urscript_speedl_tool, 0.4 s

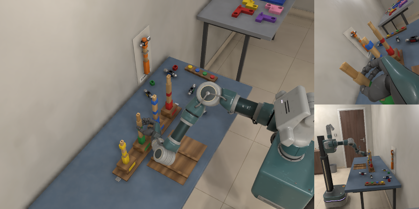R -124 1103 861, -83 21 51, 53 2 85, 18, tips 14 31 124, 28 63 125, 2 64 125, -10 43 56, -22 41 51. Base. Camera 1304, -3 74 67, 100 4 0

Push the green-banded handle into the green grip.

speedl(in_tool([-0.067, 0.001, 0.014, 0.00, 0.00, 0.00]), a=5)
rq_move(246)
set_thumb([0.000, 0.000, 0.000])
set_index([0.000, -0.001, 0.000])
set_middle([0.000, 0.000, 0.000])
set_ring([0.000, 0.000, 0.000])
set_little([0.000, 0.000, 0.000])
set_base([0.000, 0.000, 0.000])
